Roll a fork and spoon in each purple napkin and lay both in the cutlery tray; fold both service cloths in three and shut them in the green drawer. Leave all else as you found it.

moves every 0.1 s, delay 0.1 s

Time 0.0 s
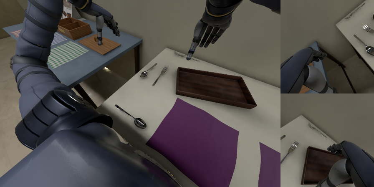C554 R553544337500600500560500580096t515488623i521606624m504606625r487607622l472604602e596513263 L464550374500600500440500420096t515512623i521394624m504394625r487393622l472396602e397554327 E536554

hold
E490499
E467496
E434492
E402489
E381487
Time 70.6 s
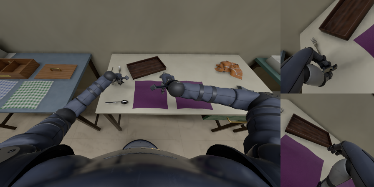C557 R539625353500597526501474597096t515488623i521606624m504606625r487607622l472604602e616576290 L460655379500600500496500400000t515459623i524447624m506444624r490459560l478460554e412606288 E500557

L499512494
L499513495500498500500
L499514496500498500500
L499514498
L499509499500499500500
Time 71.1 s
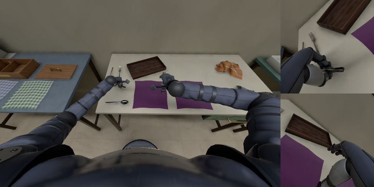C557 R539625353500597526501474597096t515488623i521606624m504606625r487607622l472604602e616576290 L459662376500600500499500400000t515459623i524447624m506444624r490459560l478460554e413609285 E500557

hold
hold
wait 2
Lt500501500i500499500m500499500r500500501l501500501
Lt500507501i500494501m500495501r500500502l500500502
Lt500512501i500488501m500490501r500499503l500500503
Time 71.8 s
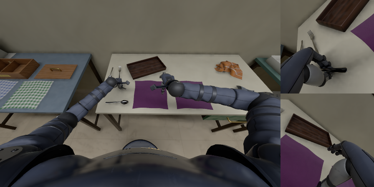C557 R539625353500597526501474597096t515488623i521606624m504606625r487607622l472604602e616576290 L459664375500600500500500400000t515459623i524447624m506444624r490459560l478460555e413610284 E500557

Lt500513501i500487501m500490501r500499503
Lr500500502
Ll500500501
Lr500501501
Lr500501501
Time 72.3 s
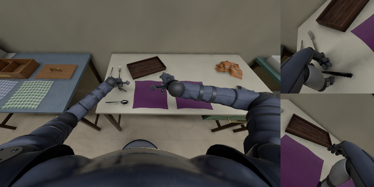C557 R539625353500597526501474597096t515488623i521606624m504606625r487607622l472604602e616576290 L459664375500600500500500400026t515473624i524433626m506433626r490458564l478460558e413610285 E500557

L500497500r500501501l501501501
L499492500r500501501
L498488501r500501501
L497485501l500500501
L495486501500502500500
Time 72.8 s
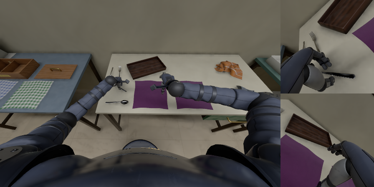C557 R539625353500597526501474597096t515488623i521606624m504606625r487607622l472604602e616576290 L458660376500600500500500400026t515474624i524432626m506433626r490460566l479461559e412609285 E500557

L494490501500506500500e488491502
L492493502500508500500
R500500500 L489494503500508500500
L488495503500508500500
L486495503500509500500
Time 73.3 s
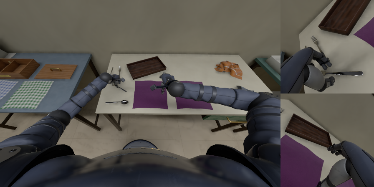C557 R540625353500597526501474597096t515488623i521606624m504606625r487607622l472604602e616576290 L454655377500600500488500401026t515474624i524432626m506433626r490460566l478461560e407605286 E500557

L484496504500509500500
L482497505500508499500
L486498503500506499500
L493499501500503500500
hold
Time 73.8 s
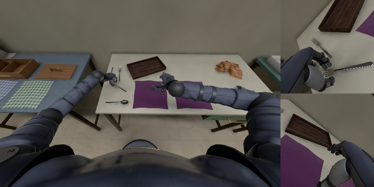C557 R540625353500597526501474597096t515488623i521606624m504606625r487607622l472604602e616576290 L446653379500600500474500403026t515474624i524432626m506433626r490460566l478461560e401600286 E500557

hold
hold
hold
R511501501498500500500t500508501i500492501m500492500r500492500l500494503 L500505503500505500500
R524503503497500500500t500512501i500488501m500488500r500488500l500491505 L501510506500511500500
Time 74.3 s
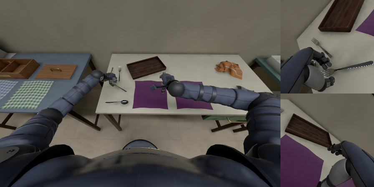C557 R540625352500597526500474597096t515488623i521605624m504606625r487606622l472604602e616576290 L446654379500600500473500404026t515474624i524432626m506433626r490460566l478461560e400600286 E500557

R529503504497500500500t500513501i500487501m500488500r500488500 L501511507500513500500
R528503502496500500500t500512500i500489500m500488500r500488500l501494503 L501510506500513500500
R527503502496500500500t500502500i500499500m500499500r500494500l501494502 L500509504501513500500
R527503503496500500500t500510500i500496500m500497500r500494500l501493502 L500509502500512500500
R527503503496500500500t500504500m500496500r500497500l500498501 L500507501500507500500
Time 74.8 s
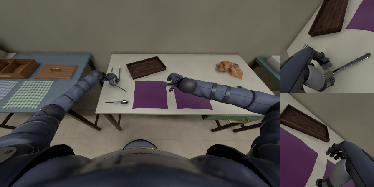C557 R555627354500598519501481598071t515504624i521590626m504591625r488589622l473590609e624571282 L446660382500600500450500413026t515474624i524432626m506433626r490460566l478461560e402598290 E500557

R528503503496500500500t500504500m500495500r500497500l499499500 L500506501
R528503503496500500500i500497500m500495500r500498500e510487488 L500507500
R527503503497500500500t500512499i500495500e509487489 L500507499
R527503504497500500500t499500500i500499500 L500506499
R525503503496500500500t500498500 L500505500
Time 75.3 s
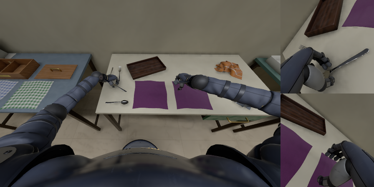C557 R571629355500599512500488599054t515515624i521583626m504585625r488585622l473584611e630565275 L446664382500600500447500415026t515474624i524432626m506433626r490460566l478461560e404599291 E500557

R515501502t500494500
R505501500
hold
hold
hold
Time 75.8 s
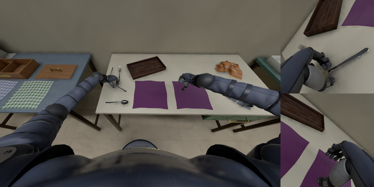C557 R576630356500600509500491600060t515509624i521585626m504584625r488585622l473584611e632563272 L446665382500600500447500415026t515474624i524432626m506433626r490460566l478461560e405599291 E500557

hold
Lt500495500i500506500m500506500
hold
Lt500495500i500507500m500506500
Lt500496500i500507500m500506500
Lt500496500i500507500m500506500
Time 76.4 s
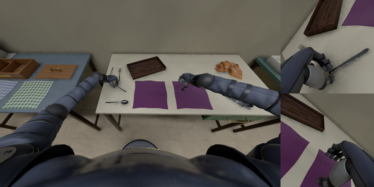C557 R576630356500600509501491600060t515509624i521585626m504584625r488585622l473584611e632563272 L446665382500600500447500415015t515469624i524439626m506439626r490460566l478461560e405599291 E500557

Lt500501500i500507499m500501499
Lt500498500i500506500m500503499
Lt500493498i500502499m500505498r500500499l500500499
Lt501490497i499502498r500500497l500500497
Ll501500497
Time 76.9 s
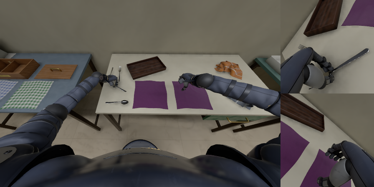C557 R576630356500600509501491600060t515509624i521585626m504584625r488585622l473584611e632563272 L446664383500600500447500415009t515468625i524447626m507441626r490460565l478460559e405599291 E500557

Lt500491498i499504499m499506498r500500497
Li499505499r500500497l501499498
Ll500500498
Lr500500497l500500498
Ll500500498
hold
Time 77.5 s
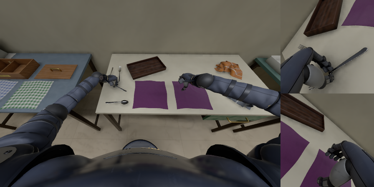C557 R576630356500600509501491600060t515509624i521585626m504584625r488585622l473584611e632563272 L446664383500600500447500415008t515468625i524447626m506442626r490460560l479460554e405599291 E500557

Lr500499499l500499498
L500498500
L500495499
L500492499r499499499
L501492499
L503491499500499500500
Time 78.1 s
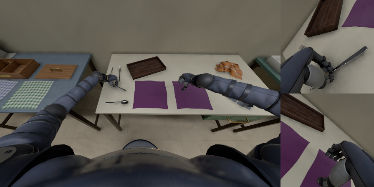C557 R576630356500600509501491600060t515509624i521585626m504584625r488585622l473584611e632563272 L446663382500600500447500415008t515468625i523447625m506442626r490459558l478459552e404599290 E500557

L508490497500497500500
L514491494500495500500
L521492491500494500500
L526493489500495500500
L529494488500495500500
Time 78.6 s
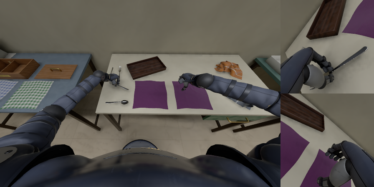C557 R576630356500600509501491600060t515509624i521585626m504584625r488585622l473584611e632563272 L452658380500600500453500412008t515468625i523447625m506442626r490459558l478459552e403600289 E500557

L531496488500494500500
L532499487500494500500
L534500485499494500500e514510500
L538500483499494500500
R500499500 L542500482500494500500
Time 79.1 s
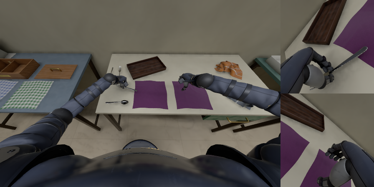C557 R576630356500600509501491600060t515509624i521585626m504584625r488585622l473584611e632563272 L470656372500600500463500407008t515468625i523447625m506442626r490459558l478459552e409605288 E500557

L544501481500494500500
L544501480500494500500
L543501480500494500500
L541500482500494500500
L538501483500494500500
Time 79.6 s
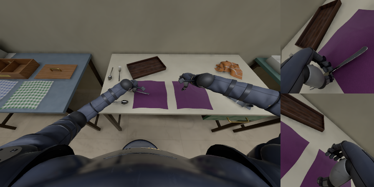C557 R576630356500600509501491600060t515509624i521585626m504584625r488585622l473584611e632563272 L493656362500600500474500403008t515468625i523447625m506442626r490459558l478459552e425613287 E500557

L532502485500494500500
L526501488500493500500
L521502490500495500500e519502499
L517504492500497500500e514501500
L513506494500498500500
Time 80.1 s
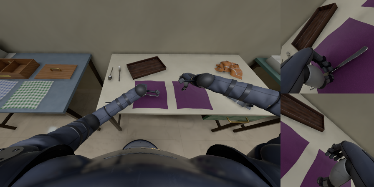C557 R576630356500600509501491600060t515509624i521585626m504584625r488585622l473584611e632563272 L510658354500600500486500401008t515468625i523447625m506442626r490459558l478459552e439617285 E500557

L511508494500499500500
L509509496500499500500
L506510497500498500500
L504508497t499490497i500503498m500504498r500499499
hold
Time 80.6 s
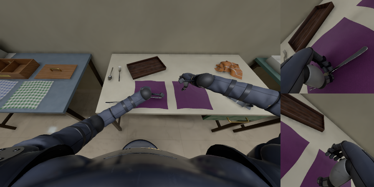C557 R576630356500600509501491600060t515509624i521585626m504584625r488585622l473584611e632563272 L516662351500600500489500401008t515468625i523447625m506442626r490459558l478459552e445618284 E500557

hold
hold
L500501500
Lt500493499i499502500
L500501500t500498500i500501500m500502500
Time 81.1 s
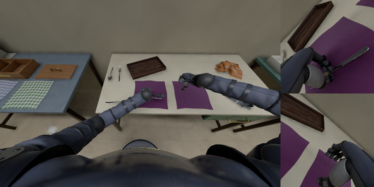C557 R576630356500600509501491600060t515509624i521585626m504584625r488585622l473584611e632563272 L517663351500600500489500401008t514467624i524447625m507441626r490458557l478459552e445618283 E500557

Lt500501500i500499500m500499500
Lt500502500i500498500m500498500
Lt500503499i500497499m500496499
Lt500505500i500493500m500494500r500500501l500500501
Lt501503499i500491500m500495499r500501504l500501504
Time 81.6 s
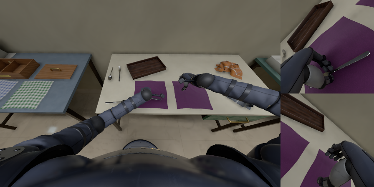C557 R576630356500600509501491600060t515509624i521585626m504584625r488585622l473584611e632563272 L517664351500600500489500401013t514470625i524445625m507439626r490458557l478459552e445618283 E500557

Lt501501500i500492501
hold
Lr500500502l500500502
Lr500500502
Lm500501500r500500502l501500502
Lr500500502
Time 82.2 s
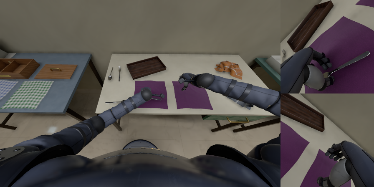C557 R576630356500600509501491600060t515509624i521585626m504584625r488585622l473584611e632563272 L517663351500600500489500401022t515472624i524435625m507434625r490459563l478460557e445618283 E500557

Lr500500502l501500501
Lr500500502l500500501
L500499500
L500493500r500501501l500501501
L499486500
L498485499
L497488499
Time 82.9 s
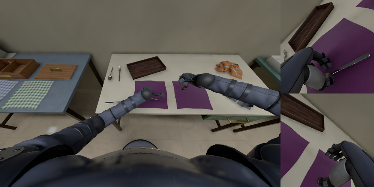C557 R576630356500600509501491600060t515509624i521585626m504584625r488585622l473584611e632563272 L517660351500600500489500401022t515472624i524435625m507435625r490460566l478461559e445618284 E500557

L496491499500499500500
L494494498
L490496497500499500500
L486496497500498500500
L481497497500498500500
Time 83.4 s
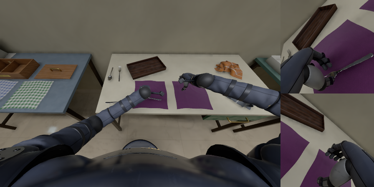C557 R576630356500600509501491600060t515509624i521585626m504584625r488585622l473584611e632563272 L513656350500600500491500400022t515472624i524435625m507435625r490460566l478461559e442618283 E500557

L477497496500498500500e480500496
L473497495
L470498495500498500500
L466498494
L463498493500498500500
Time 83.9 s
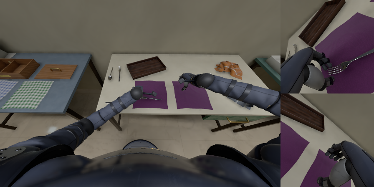C557 R576630356500600509501491600060t515509624i521585626m504584625r488585622l473584611e632563272 L500654348500600500495500400022t515472624i524435625m507435625r490460566l478461559e431618280 E500557

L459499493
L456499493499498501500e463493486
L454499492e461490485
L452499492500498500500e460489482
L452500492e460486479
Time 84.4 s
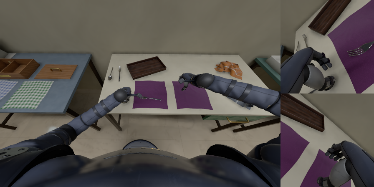C557 R576630356500600509501491600060t515509624i521585626m504584625r488585622l473584611e632563272 L477653344500600500498500400022t515472624i524435625m507435625r490460566l478461559e411616272 E500557

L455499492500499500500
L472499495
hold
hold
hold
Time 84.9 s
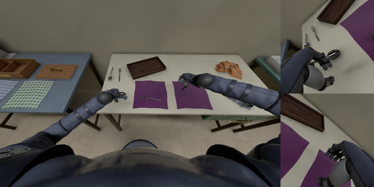C557 R576630356500600509501491600060t515509624i521585626m504584625r488585622l473584611e632563272 L459653341500600500499500400022t515472624i524435625m507435625r490460566l478461559e397610264 E500557

hold
hold
L496502509500503500500
L493503519500506500500
L492503523500507500500
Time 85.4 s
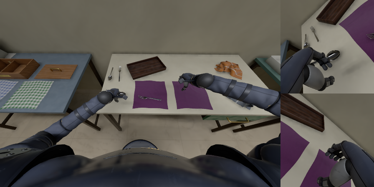C557 R576630356500600509501491600060t515509624i521585626m504584625r488585622l473584611e632563272 L458654343500600500498500400022t515472624i524435625m507435625r490460566l478461559e397610265 E500557

L493504522500508500500
L493503522500508500500
L493503521500508500500
L492503521500508500500
L493503520501507499500
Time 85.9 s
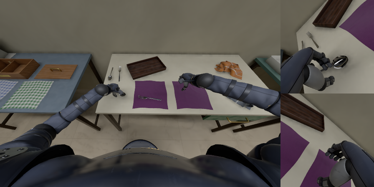C557 R576630356500600509501491600060t515509624i521585626m504584625r488585622l473584611e632563272 L454656355500600500483500402022t515472624i524435625m507435625r490460566l478461559e396606272 E500557

L496501513501504499500
hold
hold
L500500499
hold
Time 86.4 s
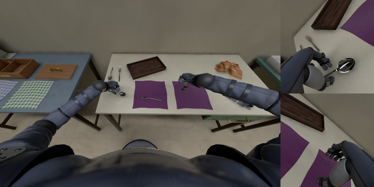C557 R576630356500600509501491600060t515509624i521585626m504584625r488585622l473584611e632563272 L453656361500600500476500403022t515472624i524435625m507435625r490460566l478461559e396604274 E500557

L500504500
L500507501
L500507501
L500507500
L500507500
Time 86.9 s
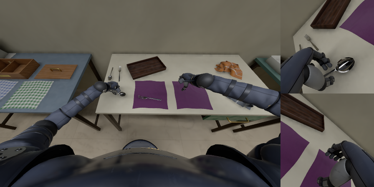C557 R576630356500600509501491600060t515509624i521585626m504584625r488585622l473584611e632563272 L453659361500600500476500403022t515472624i524435625m507435625r490460566l478461559e396605274 E500557

L500507501
L500507501
L500507501
hold
hold
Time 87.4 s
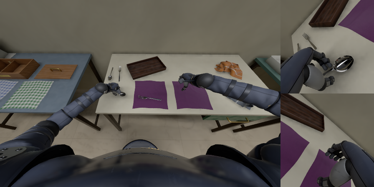C557 R576630356500600509501491600060t515509624i521585626m504584625r488585622l473584611e632563272 L453663361500600500476500403022t515472624i524435625m507435625r490460566l478461559e398606274 E500557

hold
Lt500494500i500505500m500505500
hold
Lt500495500i499506500m500505500
Lt500495500i499506500m500505500
Lt500495500i500506500m500505500
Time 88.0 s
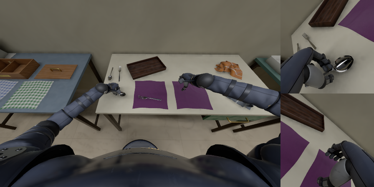C557 R576630356500600509501491600060t515509624i521585626m504584625r488585622l473584611e632563272 L453663361500600500476500403012t515467625i524440626m507440625r490460566l478461559e398606274 E500557

Lt500495500i500506500m500505500
Lt500495500i500506500m500505500
Lt500498499i500502499m500501499
L500501500t501493497i499504498m499502498r500500499l501500499
Lt501491497i498504498m499503498r500500497l501500497
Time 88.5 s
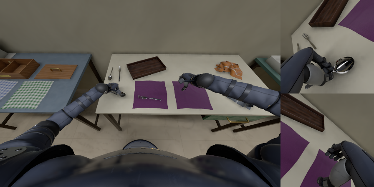C557 R576630356500600509501491600060t515509624i521585626m504584625r488585622l473584611e632563272 L453663361500600500476500403003t515464625i524446627m507445626r490460566l478461559e398606274 E500557

Lt501490497i499501498
Lt501491497m500502499r500500497l501500497
Li500502498r500500497
Ll501499498
Lt501493498i499505498r500500497l500499498
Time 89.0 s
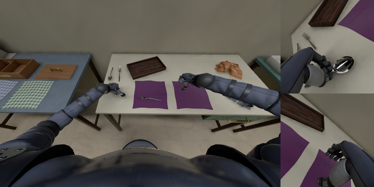C557 R576630356500600509501491600060t515509624i521585626m504584625r488585622l473584611e632563272 L453663361500600500476500403002t515462624i524446626m506444625r490460562l479461556e398606274 E500557

hold
hold
L500496500i499504499r500499499l500499499
L500494500m500503499
L500493500r500499499l500499499
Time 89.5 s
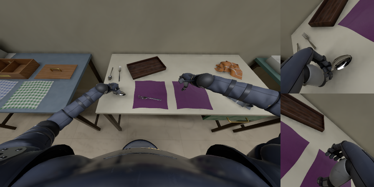C557 R576630356500600509501491600060t515509624i521585626m504584625r488585622l473584611e632563272 L453663361500600500476500403000t515461624i523447625m506445625r490460559l479460553e398606274 E500557

L500493500r500499499
L500495500
hold
hold
L500503500
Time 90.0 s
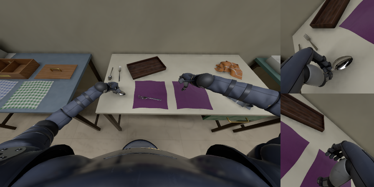C557 R576630356500600509501491600060t515509624i521585626m504584625r488585622l473584611e632563272 L453660361500600500476500403000t515461624i523447625m506446625r490458558l478459552e397605274 E500557

L500507500
L500507499
L500504500t501496499i500502499
L500502500t500499500i500501500m500501500
Lt500501500i500499500m500499500
